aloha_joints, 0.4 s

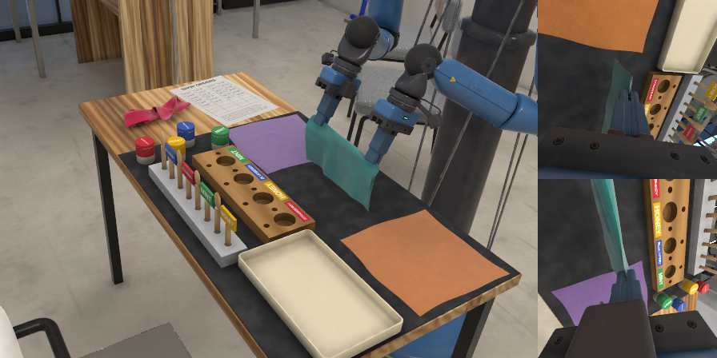R joints -37 -22 137 -14 -96 -57, 334 -93 157, 41 1 -91, 91 0 41, 2. L joints -36 -22 138 -14 -95 -58, 334 98 157, 41 0 -91, 91 0 41, 2. Torso joints 666. Base. Camera 1116 845 790, -47 -69 -56, -84 53 6
[-0.628, -0.386, 2.403, -0.243, -1.665, -1.010, 0.02, -0.643, -0.377, 2.398, -0.244, -1.671, -0.994, 0.02, 0.666, 0.000, 0.000, 0.000]

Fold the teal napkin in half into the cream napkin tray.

[-0.514, -0.374, 2.434, -0.213, -1.652, -1.119, 0.05, -0.681, -0.301, 2.380, -0.283, -1.707, -0.982, 0.04, 0.666, 0.000, 0.000, 0.000]
